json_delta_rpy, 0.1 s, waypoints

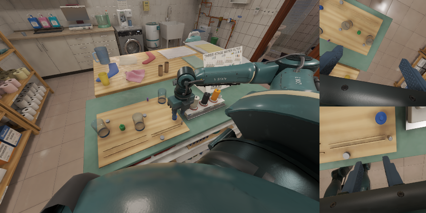R 331 -319 146, 1 0 -100, -13 -99 0, 38. L 416 28 569, 0 0 -100, 0 100 0, 110. Base. Head -34 46. Camera 96 -46 562, 57 -39 -72, -57 -82 0

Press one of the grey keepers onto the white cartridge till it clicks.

{"right": {"position": {"x": -2.7, "y": 53.7, "z": -7.9}, "rotation": {"roll": 0.2, "pitch": 0.3, "yaw": 4.5}}, "left": {"position": {"x": 0.3, "y": 0.0, "z": -0.9}}, "base": {"forward": 0.1, "left": 0.4, "turn_left": 0.0}, "head": {"pan": 0.2, "tilt": -0.2}}
